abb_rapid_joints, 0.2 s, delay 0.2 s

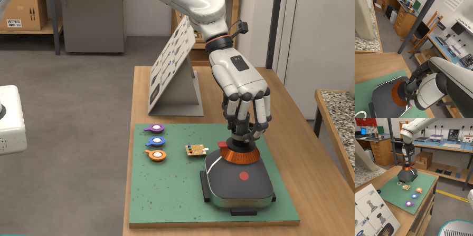R joints 23 32 85 -54 53 60, 672 -360 196, -1 1 -100, 29 -96 -1, 42, tips 21 34 177, 34 97 178, 9 97 178, -14 60 83, -30 58 75. Torso joints 522. Base. Camera 173 -1197 720, 33 82 -46, 93 -35 3
MoveAbsJ [23.4,31.9,85.2,-53.9,52.8,60.1], vmax, fine, tool0;
g_MoveTo 41.6;
Set_thumb [21.3,33.7,176.8];
Set_index [33.5,96.5,178.1];
Set_middle [8.6,96.7,177.9];
Set_ring [-13.9,59.6,83.3];
Set_little [-30.3,57.7,75.4];
Set_torso [521.9];
Set_base [0.0,0.0,0.0];

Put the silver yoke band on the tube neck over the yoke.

MoveAbsJ [23.1,32.4,84.6,-54.5,53.9,60.7], vmax, fine, tool0;
g_MoveTo 26.5;
Set_thumb [22.1,40.7,175.5];
Set_index [32.9,91.8,177.1];
Set_middle [8.6,95.3,177.6];
Set_ring [-14.0,59.7,83.4];
Set_little [-29.8,58.0,74.9];
